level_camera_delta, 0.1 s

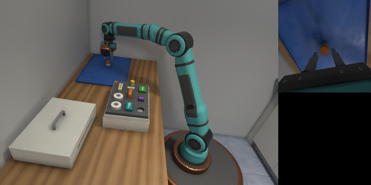R -175 554 1267, 0 100 0, 100 0 -9, 45. Base. Camera 1442, 7 55 83, 99 -12 0

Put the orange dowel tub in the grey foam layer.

R499518500 B500500500
